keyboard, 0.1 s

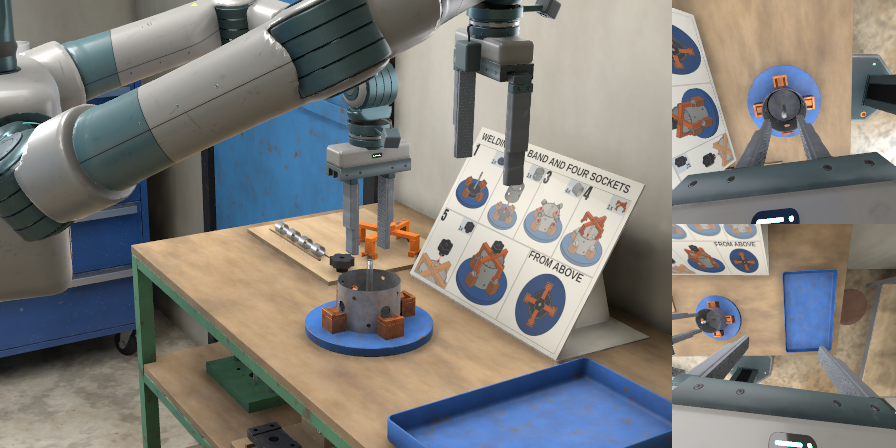R 198 388 1408, 0 100 0, 35 0 -94, 128. L 53 603 1694, 0 100 0, -87 0 -49, 47. Camera 751, 0 32 95, 100 0 0

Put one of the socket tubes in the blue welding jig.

L> a5 f2 w19 x12
